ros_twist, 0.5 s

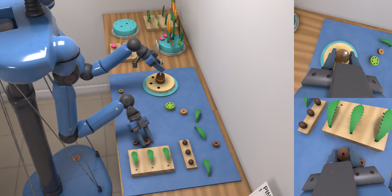R 383 -355 847, 19 -65 -74, -96 -27 0, 40. L 641 21 968, 65 -17 -74, -25 -97 1, 44. Base. Camera -82 -1389 2193, 30 67 -68, 91 -41 0

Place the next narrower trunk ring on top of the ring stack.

right_twist: {linear: {x: -0.001, y: 0.001, z: 0.000}, angular: {x: 0.00, y: 0.00, z: 0.00}}
right_gripper: {position: 0.036}
left_twist: {linear: {x: 0.000, y: 0.000, z: -0.072}, angular: {x: 0.00, y: 0.00, z: 0.00}}
left_gripper: {position: 0.040}
cmd_vel: {linear: {x: 0.000, y: 0.000}, angular: {z: 0.000}}
